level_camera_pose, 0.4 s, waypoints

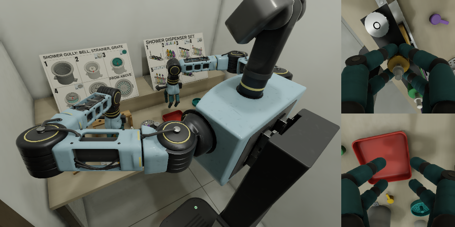R 42 648 820, 0 100 0, -34 0 94, 31, tips 18 -24 131, 19 24 131, -19 24 131, -19 -24 131. L -199 630 540, 0 100 0, -2 0 100, 0, tips 19 8 130, 19 -8 131, -19 -9 130, -19 9 130. Base. Camera 778, 4 66 75, 100 -6 0
R510662455500600500466500594031t500500500i500500500m500500500r500500500 L450657385500600500498500600000t500500500i500500500m500500500r500500500 B500500500

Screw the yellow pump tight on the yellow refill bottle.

R510662455500600500467500594030 L450657385500600500432500573020t499510501i500490500m500491501r500508501
